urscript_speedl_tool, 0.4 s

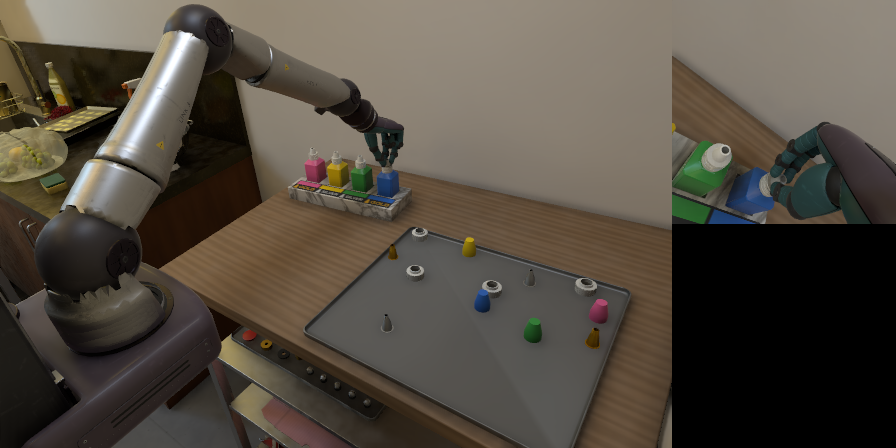R 66 497 1066, 12 99 1, 66 -9 75, 3, tips 15 38 124, 24 55 125, 6 58 125, -10 43 56, -22 42 51. Base. Camera 627, -6 53 85, 99 11 0

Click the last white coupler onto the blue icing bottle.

speedl(in_tool([0.001, -0.003, 0.024, 0.00, 0.00, 0.00]), a=5)
rq_move(255)
set_thumb([0.000, 0.000, 0.000])
set_index([0.000, 0.000, 0.000])
set_middle([0.001, -0.003, -0.002])
set_ring([0.000, 0.000, 0.000])
set_little([0.000, 0.000, 0.000])
set_base([0.000, 0.000, 0.000])
